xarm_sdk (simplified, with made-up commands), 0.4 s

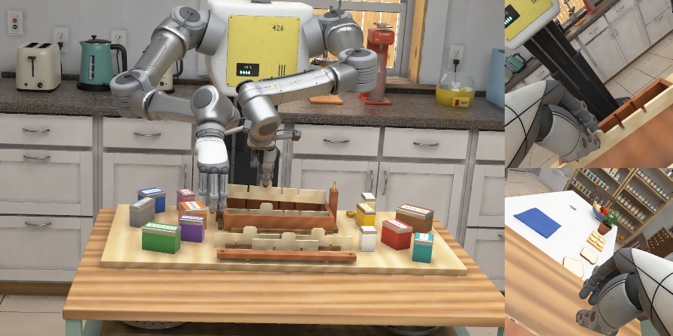R 838 -232 161, 7 -1 -100, 99 -10 7, 15, tips 16 35 134, 25 66 135, 7 66 135, -11 43 71. L 523 -58 122, -8 3 -100, 98 -20 -9, 0, tips 17 -42 134, 26 -58 135, 6 -57 136, -11 -47 60. Base. Camera 2474 -485 715, -94 19 -27, 18 98 5
right.set_servo_cartesian([837.9, -232.0, 161.3, 176.0, 0.0, 84.2])
right.set_gripper_position(122)
right.move_thumb(15.9, 34.6, 134.1)
right.move_index(25.3, 65.6, 135.1)
right.move_middle(6.6, 65.8, 135.0)
right.move_ring(-11.2, 43.4, 71.0)
left.set_servo_cartesian([523.4, -57.6, 122.0, -175.0, -0.8, 78.6])
left.set_gripper_position(0)
left.move_thumb(17.2, -42.3, 133.9)
left.move_index(25.6, -58.0, 135.3)
left.move_middle(6.3, -56.6, 135.6)
left.move_ring(-10.7, -46.8, 60.2)
base.move(0.0, 0.0, 0.0)

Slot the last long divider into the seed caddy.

right.set_servo_cartesian([837.8, -232.4, 161.3, 176.1, 0.1, 84.2])
right.set_gripper_position(124)
right.move_thumb(15.8, 34.8, 133.7)
right.move_index(25.3, 65.8, 135.1)
right.move_middle(6.6, 66.0, 135.1)
right.move_ring(-11.2, 43.4, 71.1)
left.set_servo_cartesian([522.3, -56.0, 113.8, -175.1, -0.8, 78.6])
left.move_thumb(17.2, -58.3, 127.9)
left.move_index(24.0, -49.3, 132.1)
left.move_middle(5.8, -48.4, 131.5)
left.move_ring(-10.7, -46.9, 60.2)
base.move(0.1, 0.1, 0.0)
